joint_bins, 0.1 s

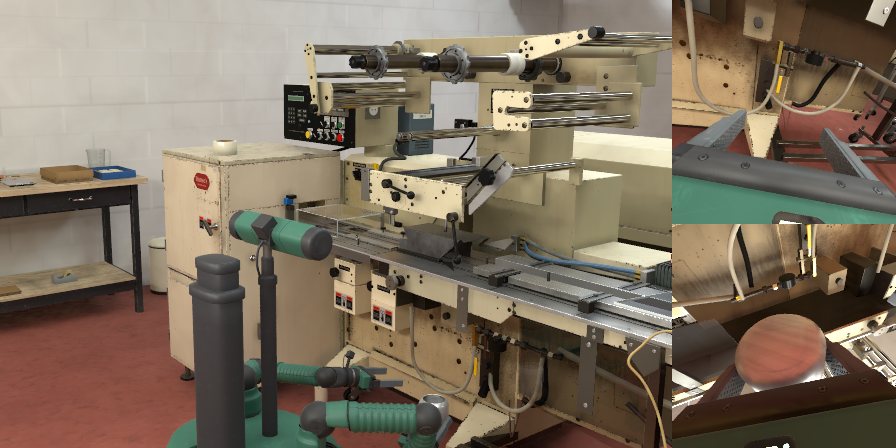R joints 47 82 26 122 -62 -115 -37, 526 -245 480, 84 7 54, -9 100 0, 96. L joints 52 106 88 132 1 -65 75, 608 40 508, 94 -29 -16, -30 -96 0, 110. Torso joints 97. Base. Camera -1336 -1844 1622, 65 73 -20, 75 -66 0

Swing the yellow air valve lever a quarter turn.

128 128 128 128 128 128 128 201 128 128 128 128 128 128 128 255 128 152 125 128
